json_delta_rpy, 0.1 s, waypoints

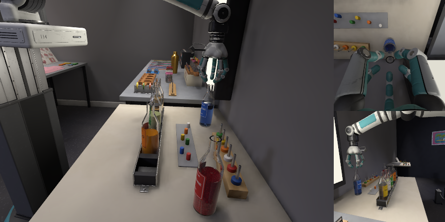R 790 168 237, 0 0 -100, 69 72 0, 50, tips 0 -33 147, 31 -10 146, 19 27 146, -19 26 146, -31 -10 147. Base. Camera 747 -640 401, -17 90 -39, 98 20 4

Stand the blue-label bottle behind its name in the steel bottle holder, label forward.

{"arm": {"position": {"x": 0.0, "y": 0.1, "z": -20.0}, "rotation": {"roll": 0.2, "pitch": 0.0, "yaw": 0.2}, "grip": 0.26, "thumb": {"thumb_x": 0.0, "thumb_y": 5.3, "thumb_z": 0.0}, "index": {"index_x": -4.0, "index_y": 1.0, "index_z": 0.0}, "middle": {"middle_x": -3.0, "middle_y": -4.0, "middle_z": 0.0}, "ring": {"ring_x": 2.0, "ring_y": -4.0, "ring_z": 0.0}, "little": {"little_x": 5.0, "little_y": 1.0, "little_z": 0.0}}}
